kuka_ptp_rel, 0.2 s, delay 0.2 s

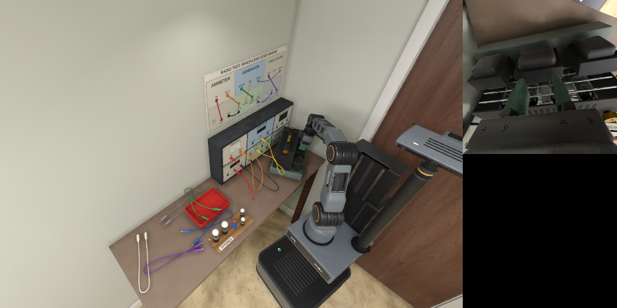R joints 123 12 95 8 70 -73, -162 -385 156, 8 -12 -99, 80 60 -1, 41. Torso joints 365. Base. Camera 768 240 1039, -40 -61 -68, -84 54 1

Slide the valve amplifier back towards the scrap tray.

PTP_REL {A1 0.00, A2 0.14, A3 0.43, A4 0.03, A5 -0.56, A6 -0.09}
GRIP(76.0)
